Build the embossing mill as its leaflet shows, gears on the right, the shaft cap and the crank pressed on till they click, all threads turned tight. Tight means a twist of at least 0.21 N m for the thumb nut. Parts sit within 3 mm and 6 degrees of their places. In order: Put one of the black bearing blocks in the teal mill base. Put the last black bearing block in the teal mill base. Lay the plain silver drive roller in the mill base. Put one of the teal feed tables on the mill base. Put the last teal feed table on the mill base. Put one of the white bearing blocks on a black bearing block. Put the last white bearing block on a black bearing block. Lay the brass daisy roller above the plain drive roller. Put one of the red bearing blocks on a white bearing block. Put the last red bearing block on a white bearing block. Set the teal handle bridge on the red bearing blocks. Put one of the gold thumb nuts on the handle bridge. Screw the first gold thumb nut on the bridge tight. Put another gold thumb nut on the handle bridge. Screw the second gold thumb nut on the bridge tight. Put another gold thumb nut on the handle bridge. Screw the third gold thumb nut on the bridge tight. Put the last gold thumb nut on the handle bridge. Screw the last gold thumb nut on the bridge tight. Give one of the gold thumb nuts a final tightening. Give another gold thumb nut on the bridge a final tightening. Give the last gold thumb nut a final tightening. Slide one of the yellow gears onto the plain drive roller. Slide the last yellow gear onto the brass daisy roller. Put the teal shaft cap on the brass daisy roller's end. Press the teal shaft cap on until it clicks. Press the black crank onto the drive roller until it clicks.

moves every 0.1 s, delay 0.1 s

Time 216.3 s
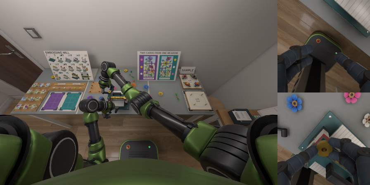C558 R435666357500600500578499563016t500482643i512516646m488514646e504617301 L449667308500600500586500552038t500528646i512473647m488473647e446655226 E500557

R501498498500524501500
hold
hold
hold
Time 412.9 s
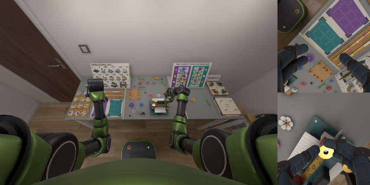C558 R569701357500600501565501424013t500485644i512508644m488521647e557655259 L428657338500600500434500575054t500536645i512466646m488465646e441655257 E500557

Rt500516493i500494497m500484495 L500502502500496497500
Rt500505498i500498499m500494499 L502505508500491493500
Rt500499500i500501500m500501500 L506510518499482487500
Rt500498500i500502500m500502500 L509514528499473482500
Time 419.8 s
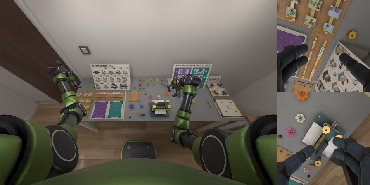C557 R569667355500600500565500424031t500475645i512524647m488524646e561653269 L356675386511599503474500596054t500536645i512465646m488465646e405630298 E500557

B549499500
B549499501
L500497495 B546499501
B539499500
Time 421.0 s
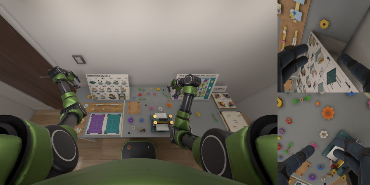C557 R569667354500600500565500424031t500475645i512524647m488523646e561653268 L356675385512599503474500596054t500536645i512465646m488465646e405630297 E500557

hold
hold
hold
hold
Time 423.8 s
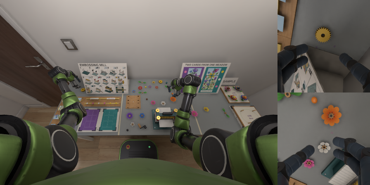C558 R569667353500600500565500424031t500475645i512524647m488523646e560653267 L356675384511599503474500596054t500536645i512465646m488465646e404630296 E500557

hold
hold
L498509498
L496518497
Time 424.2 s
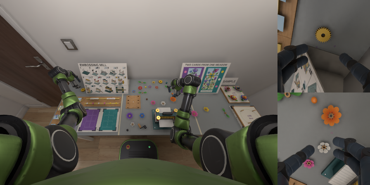C558 R569667353500600500565500424031t500475645i512524647m488523646e560653267 L356676384511599503474500597054t500536645i512465646m488465646e404630296 E500557

L496525497
L497525498
L499518498
L500510498
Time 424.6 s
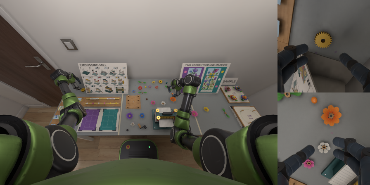C558 R569667353500600500565500424031t500475645i512524647m488523646e560653267 L355683384512599503474500597054t500536645i512465646m488465646e404630295 E500557

hold
hold
L501499499
hold
L501500499
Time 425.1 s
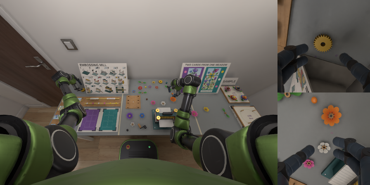C558 R569667353500600500565500424031t500475645i512524647m488523646e560653267 L354685384511599503474500596054t500536645i512465646m488465646e404630295 E500557

L500503499
L500509498
L500515498
L500520498
L501523499
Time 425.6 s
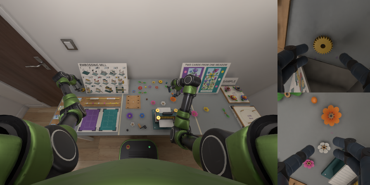C558 R569667353500600500565500424031t500475645i512524647m488523646e560653267 L354689384512599503474500597054t500536645i512465646m488465646e404630295 E500557

L501520499
L501515499
L501509499
hold
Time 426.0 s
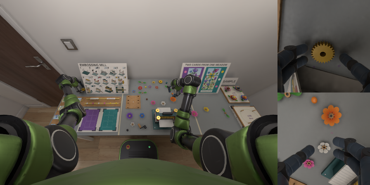C558 R569667353500600500565500424031t500475645i512524647m488523646e560653267 L354695383512599503474500597054t500536645i512465646m488465646e404629295 E500557

hold
hold
Lt500492500i500508500m500508500
Lt500488500i500512500m500512500
Lt500488500m500512500
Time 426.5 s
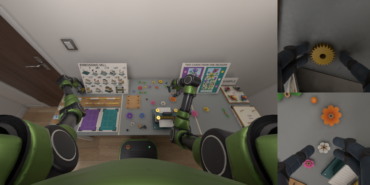C558 R569667354500600500565500424031t500475645i512524647m488523646e560653267 L354696384511599503474500596048t500533646i512467646m488468647e403629296 E500557

Lt500489500i500512500m500512500
Lt500495500i500505500m500505500
Lt500499500i500500501m500501500
Lt500493497i500504499m500505498
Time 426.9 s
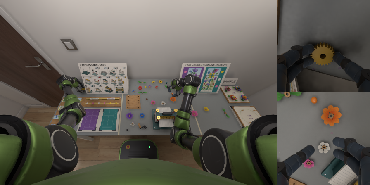C558 R569667354500600500565500424031t500475645i512524647m488523646e560653267 L354695384511599503474500596032t500525646i512475647m488476647e403629296 E500557

Lt500486494i500509497m500511496
Lt500481493i500513496m500514495
Lt500484494i500514496m500515495
hold
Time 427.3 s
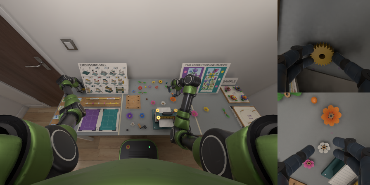C558 R569667354500600500565500424031t500475645i512524647m488523646e560653267 L354696384511599503474500596029t500522645i512476646m488476647e403629296 E500557

hold
L501492499
L501480499
L500458499
L501439498
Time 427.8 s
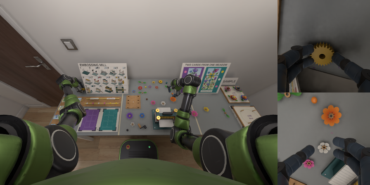C558 R569667353500600500565500424031t500475645i512524647m488523646e560653267 L354692384511599503474500597029t500522645i512476646m488476647e404630295 E500557

L506423495500502503500
L514417490500504507500
L531421480499508517500
L547431469497512526500
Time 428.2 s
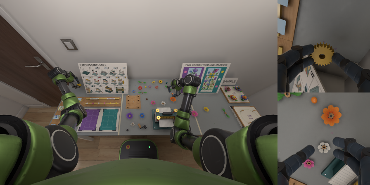C558 R569667353500600500565500424031t500475645i512524647m488523646e561653267 L356669382507600503476498597029t500522645i512476646m488476647e407633294 E500557

L562452459494515535500
L571471452492517541500
L576488449489518544500
L577496447486518544500
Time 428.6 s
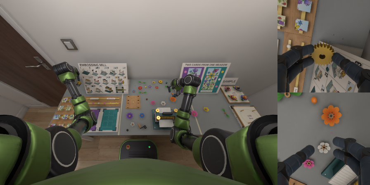C558 R569667353500600500565500424031t500475645i512524647m488523646e560653267 L377653367462593500497499600029t500522645i512476646m488476647e427647281 E500557

L576500447483517544500
L575502447482515544500
L574503447480514545500
L573503448479512545500
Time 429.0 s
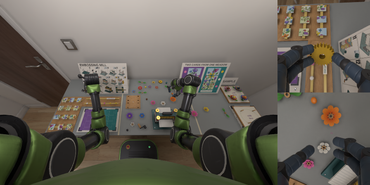C558 R569667354500600500565500424031t500475645i512524647m488523646e560653267 L398653353426568496510516598029t500522645i512476646m488476647e443655259 E500557

L570503451478509543500
L563503455480506539500
L549502465484504531500
L534502475489502522500
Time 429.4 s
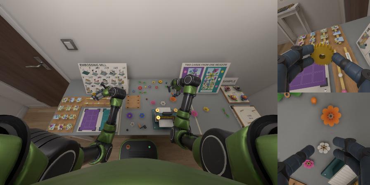C558 R569667354500600500565500424031t500475645i512524647m488523646e560653267 L420653337404526494506542590029t500522645i512476646m488476647e444656246 E500557

L519501486493501512500
R499499499 L509501493
hold
hold
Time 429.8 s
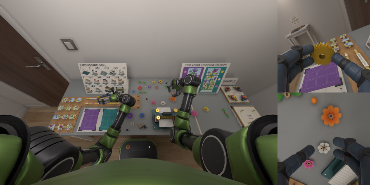C558 R569667354500600500565500424031t500475645i512524647m488523646e560653267 L426653332401511494501550587029t500522645i512476646m488476647e443657245 E500557

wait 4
L499500500
hold
hold
L499500499
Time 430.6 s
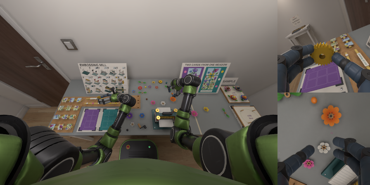C558 R569667354500600500565500424031t500475645i512524647m488523646e560653267 L426653333401511494500550587029t500522645i512476646m488476647e444656245 E500557

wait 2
B500499500
B500494500
B500487500
B500480500
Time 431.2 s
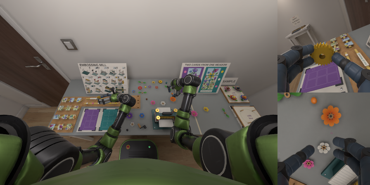C558 R570667354500600500565500424031t500475645i512524647m488523646e561653267 L427653333401511494501550587029t500522645i512476646m488476647e445657245 E500557

Lt500485495i500514495m500515495 B500474500
B501467500
L502499499 B501461500
B500456500
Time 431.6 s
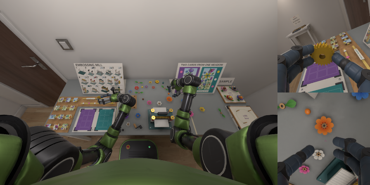C558 R569667354500600500565500424031t500475645i512524647m488523646e561653267 L426653333401511494501550587029t500522645i512476646m488477646e444657245 E500557

B500451500
B500445500
B501441500
B501437500
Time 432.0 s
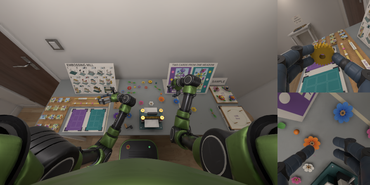C558 R569667354500600500565500424031t500475645i512524647m488523646e564653267 L427653333401511494501550587029t500522645i512476646m488477646e448657245 E500557

B501434500
B500431500
B500429500
B500428500
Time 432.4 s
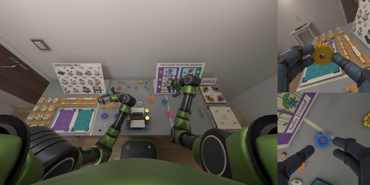C558 R569667354500600500565500424031t500475645i512524647m488523646e564653267 L426653332401511494500550587029t500522645i512476646m488477646e448656245 E500557

B501427500
B501427500
B501427500
B500429500
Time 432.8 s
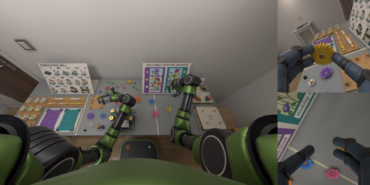C558 R569667354500600500565500424031t500475645i512524647m488523646e564653267 L426653333401511494500550587029t500522645i512476646m488477646e447657245 E500557

B500431500
B501433500
B501436501
B501440501
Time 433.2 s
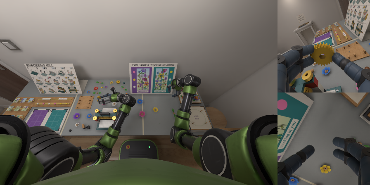C558 R569667354500600500565500424031t500475645i512524647m488523646e563653268 L426653333401511494500550587029t500522645i512476646m488477646e447656245 E500557

B500444500
B500449499
B500454500
B500460500
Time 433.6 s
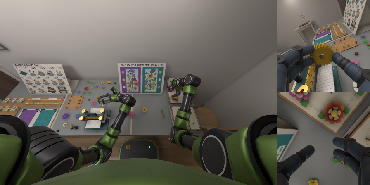C558 R569667354500600500565500424031t500475645i512524647m488523646e561653267 L426653333401511494500550587029t500522645i512476646m488477646e445656245 E500557

B500465500
B500472500
B501478500
B501485500
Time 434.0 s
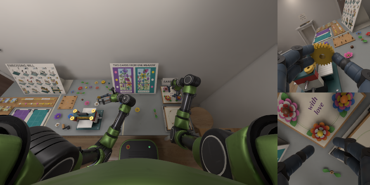C558 R568667354500600500565500424031t500475645i512524647m488523646e560653267 L426653333401511494500550587029t500522645i512476646m488477646e444656245 E500557

B500492500
hold
hold
hold
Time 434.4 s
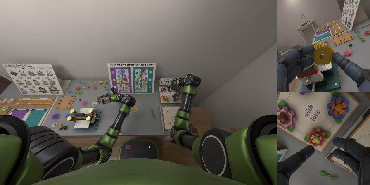C558 R569667354500600500565500424031t500475645i512524647m488523646e559653267 L426653332401511494500550587029t500522645i512476646m488477646e443656245 E500557

hold
Lt500486496m500515495
hold
hold
